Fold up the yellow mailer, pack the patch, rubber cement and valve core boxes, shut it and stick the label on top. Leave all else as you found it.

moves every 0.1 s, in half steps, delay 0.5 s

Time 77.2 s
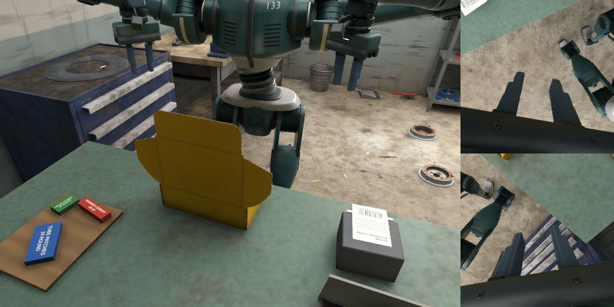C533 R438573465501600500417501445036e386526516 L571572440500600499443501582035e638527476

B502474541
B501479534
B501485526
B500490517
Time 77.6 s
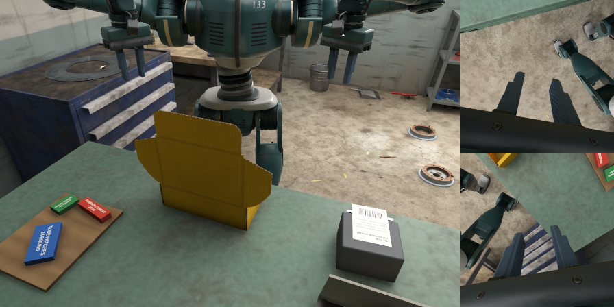C533 R436573453501600501427501431036e376526495 L571572451501600499430501571035e631527497

hold
hold
hold
hold
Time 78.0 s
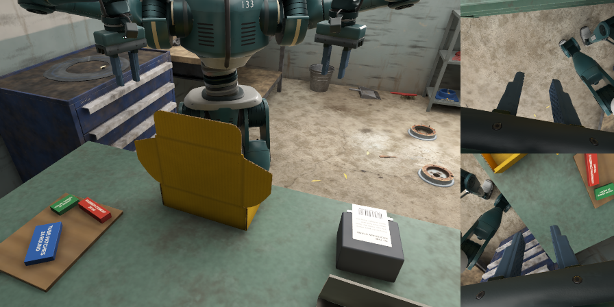C533 R435573445501600501436501423036e371526481 L570572459501600499422501563035e625527510

hold
hold
R482522478500506500505
R465544454500514500511
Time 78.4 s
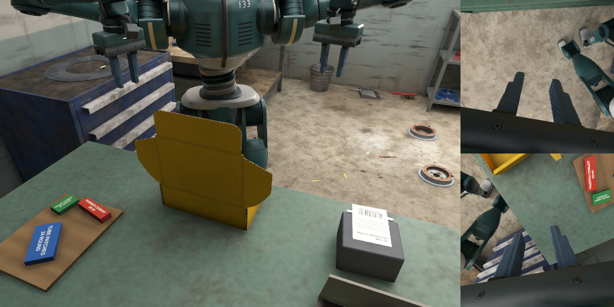C533 R435573444501600501437501422036e371526480 L570572460501600499421501561035e624527511

R452560439500520500500
R445566431500522500507
R442572426500522500500
R441574424498524500506
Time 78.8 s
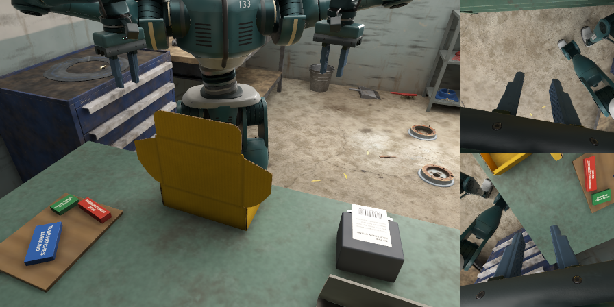C533 R435573444500600500437501422036e371527480 L570572460501600499421501561035e624527511

R439576422498524502500e508510481
R439576422498524502507
R441574422498524502500
R439574422498524500506
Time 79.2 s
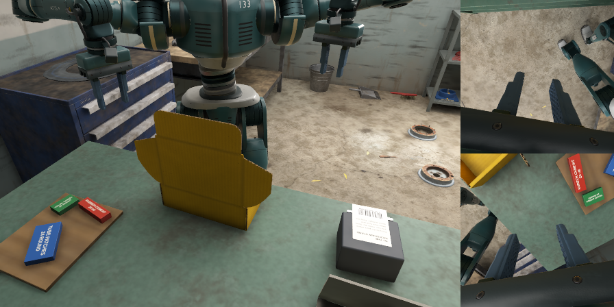C533 R424586430501600501426501433054e369532479 L570572460501600499421501561035e624527511

R439576420498524500500
R443574422498524500506
R446570427498522500500
R449564432498520502504
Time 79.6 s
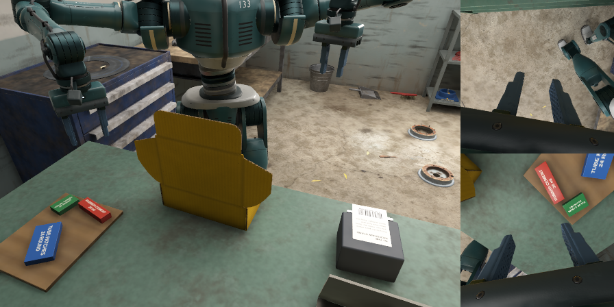C533 R411602414500600501415501447067e372535474 L570572460501600499421501561035e624527511

R456556439498518502500
R466546450498516500500
R480528469498510500500
hold
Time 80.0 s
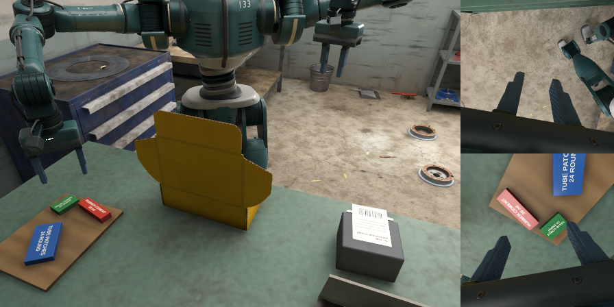C533 R398618398501600501407501463079e379541464 L570572460501600499421501561035e624527511

hold
hold
hold
hold
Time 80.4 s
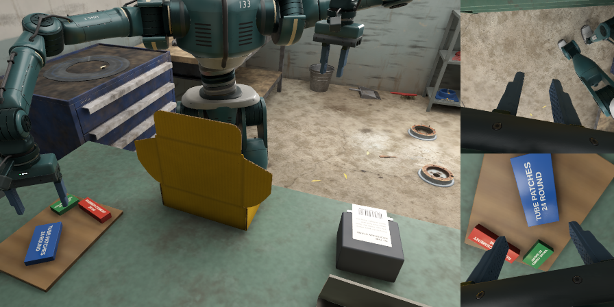C533 R389629387501600501403501475083e386548456 L570572460501600499421501561035e624527511

hold
hold
hold
R500536498
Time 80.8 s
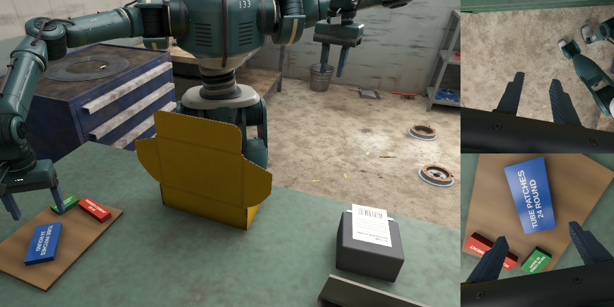C533 R389629386500600500403500475083e386548456 L570572460501600499421501561035e624527511

R501568496
R501576496
R500558498
R500532500
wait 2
R500500500500500500460
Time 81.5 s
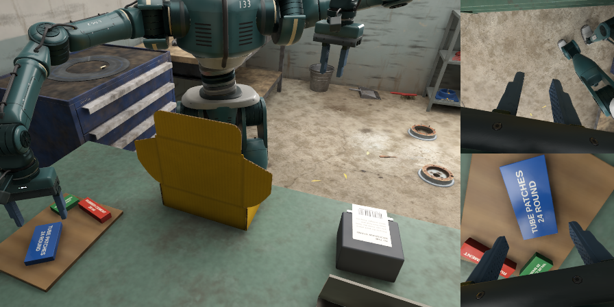C533 R389638386500600501403500475083e390554453 L570572460501600499421501561035e624527511

R500500500500500500460
R500500500500500500460
R500500500500500500460
R500500500500500500460
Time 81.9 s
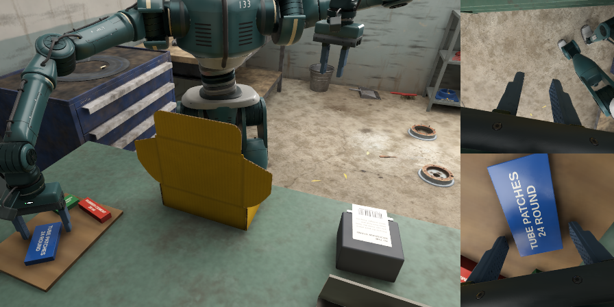C533 R389644386500600500403500475083e391557453 L570572460501600499421501561035e624527511

R500500500500500500490
R500500500500500500490
R500500500500500500490
hold
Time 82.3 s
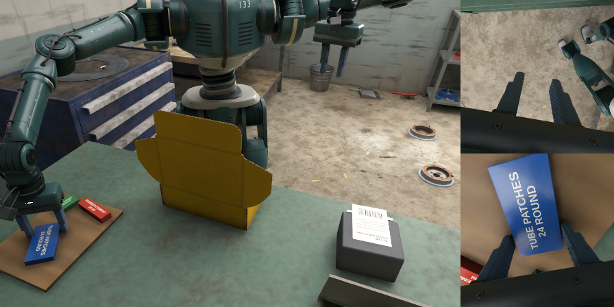C533 R389644386500600500403500475058e391557453 L570572460501600499421501561035e624527511

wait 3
R501464504
R503430513500502500500
R507418544500504500500e441436545
R514430581500504500500e427440572
R519438602500506500500e424456588
R521442611502506498500e430474598
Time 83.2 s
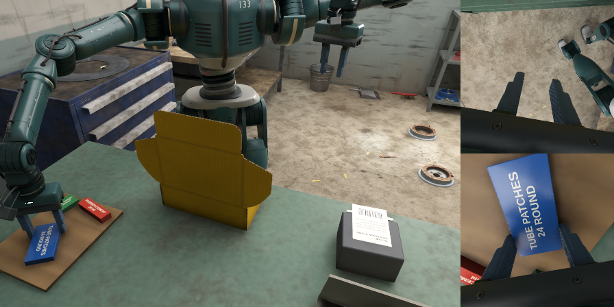C533 R389642386500600500403500475057e390555453 L570572460501600499421501561035e624527511

R521442615502506498500e438492601
R523444613502508498500e448504601
R532446611502510500500
R545450608502510500500
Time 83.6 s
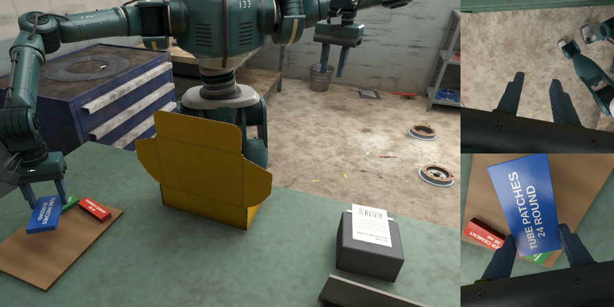C533 R393625403500600499402499479057e376543467 L570572460501600499421501561035e624527511

R567460598502514498500
R586472586502518498500
R603486571502520500500
R615494557502520500500
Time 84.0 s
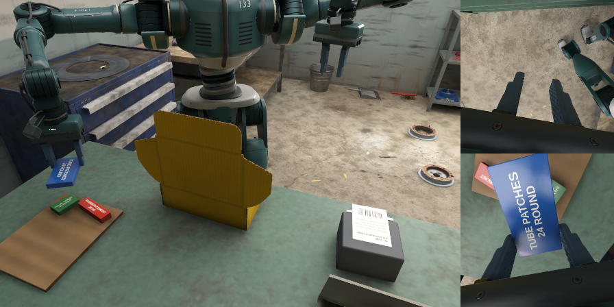C533 R398615424500600500401500483057e364544488 L569572460501600499421501561035e624527511

R622500551500522498500e529464422
R623500549500522498500
R622500551500522498500
R624502551503522497500
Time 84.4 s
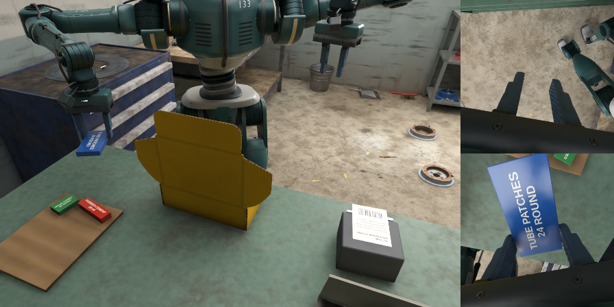C533 R415608442499600500400499495057e363545493 L570572460501600499421501561035e624527511

R625504545501524496500e603466381
R625506537500524498500e625470383
R623514510500522498500e632486399
R619524478502520498500e628504419
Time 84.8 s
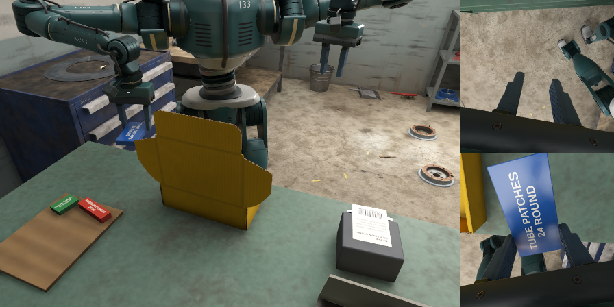C533 R440608452499600499401499511057e372537474 L570572460501600499421501561035e624527511

R601532440500516498500e602518444
R582538413500512498500e573524462
R569542396500508498500
R563542395498508498500
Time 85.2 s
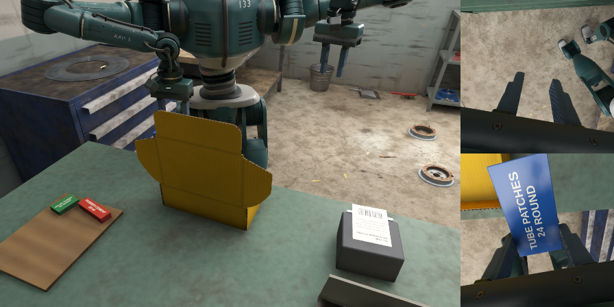C533 R466609458499600499404499527057e396531450 L570572460501600499421501561035e624527511

R555536405498508498500
R543530421
R526520452498502500500
hold
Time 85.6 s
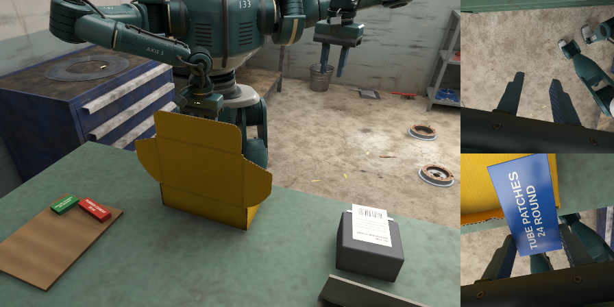C533 R483616441499600501407499536057e415536440 L570572460501600499421501561035e624527511

hold
hold
R500502498
R500506498
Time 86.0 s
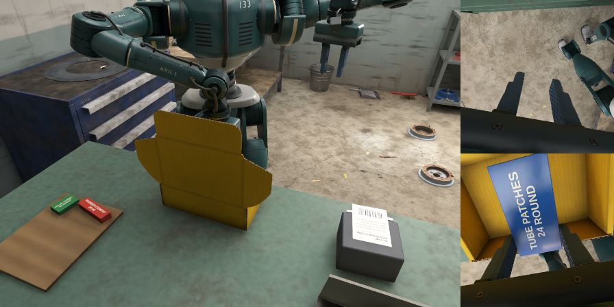C533 R492623426499600501408499540057e424542438 L570572460501600499421501561035e624527511

R500508498
R500508498
R500508498
R500512500e500500500
R500522500e504508499
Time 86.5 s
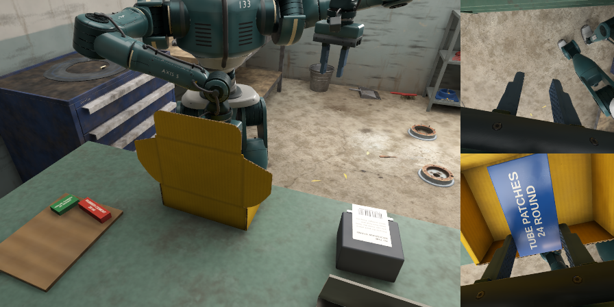C533 R492623425500600500408500540057e424543438 L570572460501600499421501561035e624527511

R500536498e509518498
R500564500e511532498
R500586500500500498500e515550499
R500580500e512548501
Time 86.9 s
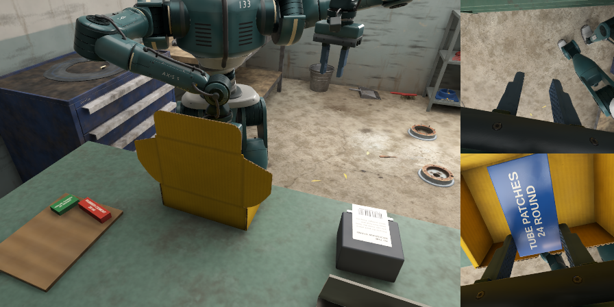C533 R492625425500600500408500540057e425543437 L570572460501600499421501561035e624527511

R500558500500500500512e514536501
R500530500e510516500
R500510500e502504500
hold
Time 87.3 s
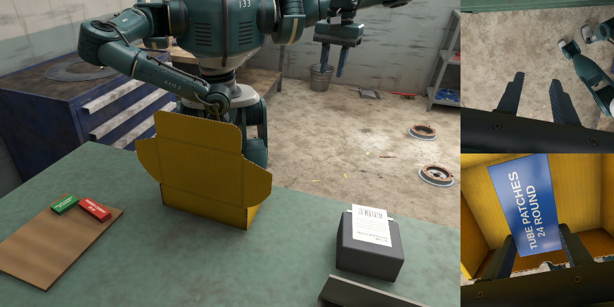C533 R492636425499600500408499540057e427550437 L570572460501600499421501561035e624527511

R500500500
hold
hold
R500456500
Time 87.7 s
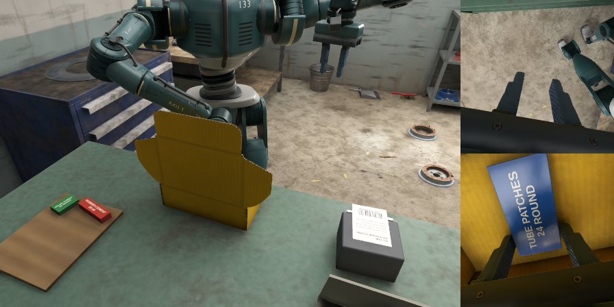C533 R492646425500600501408499540069e429555437 L570572460501600499421501561035e624527511

R500412502
R494386507500498500500e471430502 Le500500500
R484386517500494500500e466426507
R461396539500486500500
R436416560502476500497
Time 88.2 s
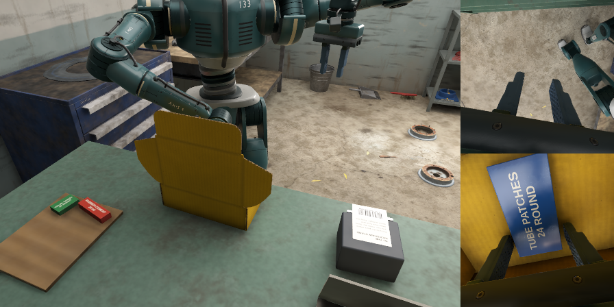C533 R492646425500600501408499540069e428553437 L570572460501600499421501561035e624527511

R410434559502462500500
R391450542502452502500
R379470513502446502500
R370486487502440502495e386498574
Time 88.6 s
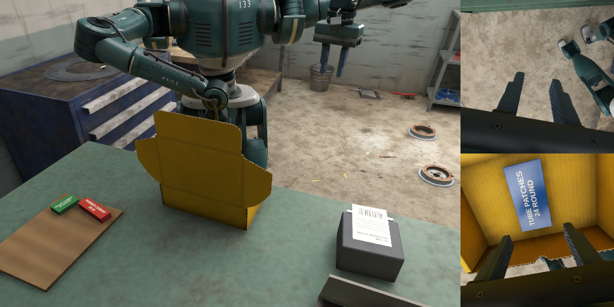C533 R490622427501600500407501537069e420539439 L570572460501600499421501561035e624527511

R367496472502438502500
R368500466500438500500
R371504460500438502500
R370510456500438502494
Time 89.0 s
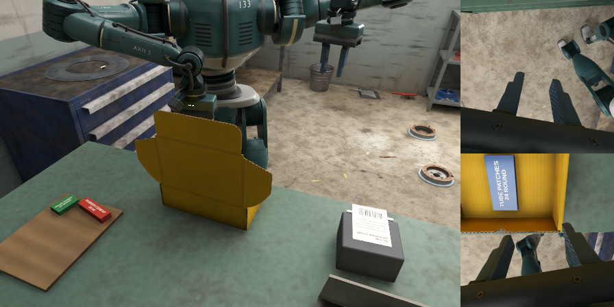C533 R471609438501600500400501509066e397534449 L570572460501600499421501561035e624527511

R383526444502442502500
R396544431502450502500e486514519
R421562418500460502500e510510484
R441572410498468502500
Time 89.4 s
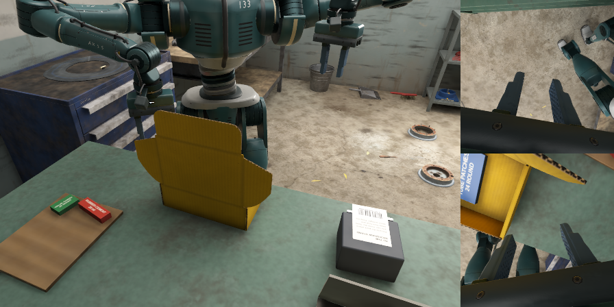C533 R443608432501600500406501465061e377537467 L570572460501600499421501561035e624527511

R458572418500476502500
R469562432500482502500
R484536458498490502500
R495514485498496502500
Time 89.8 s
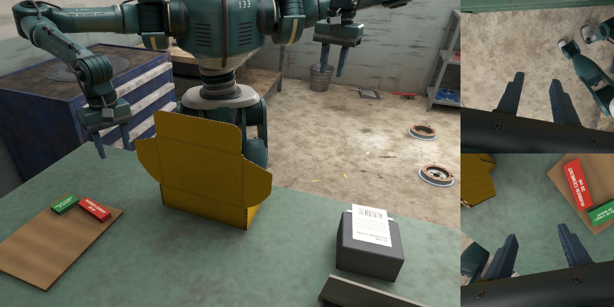C533 R420615420501600501427502432055e372541472 L570572460501600499421501561035e624527511

hold
hold
hold
hold
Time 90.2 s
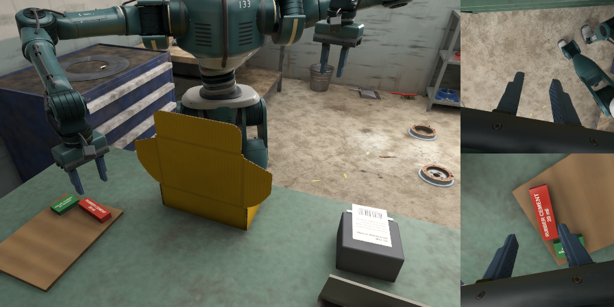C533 R411628405501600501439501421055e378545464 L570572460501600499421501561035e624527511

R500538500
R500572500
R498578500e519526479
R500560500
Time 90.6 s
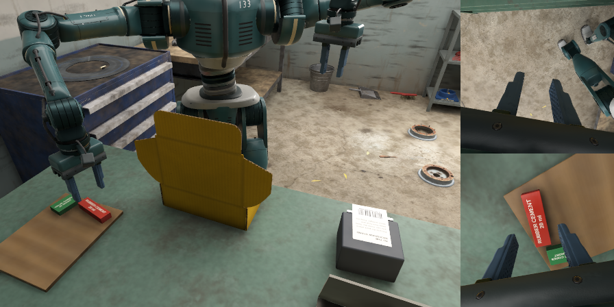C533 R411629404500600500440500420055e378545463 L570572460501600499421501561035e624527511

R500534500
R500512500
R500500500
R500500500500500500460
